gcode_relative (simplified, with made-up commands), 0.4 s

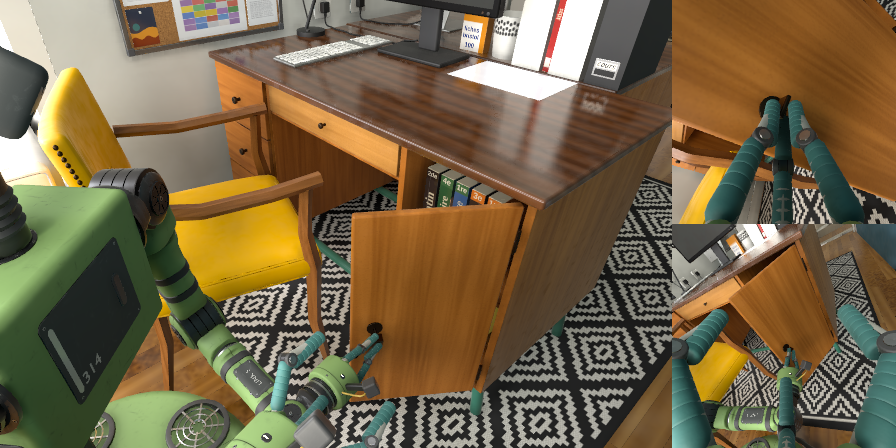R 430 -48 751, 49 87 -7, 87 -49 7, 102. L 464 251 457, 58 81 0, 70 -50 -51, 10. Camera 453 -347 1175, -8 81 -58, 100 10 -1

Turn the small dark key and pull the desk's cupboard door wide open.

T2 G91 G1 X0.0 Y0.0 Z0.0 A0.0 B0.0 C0.0 S1.0
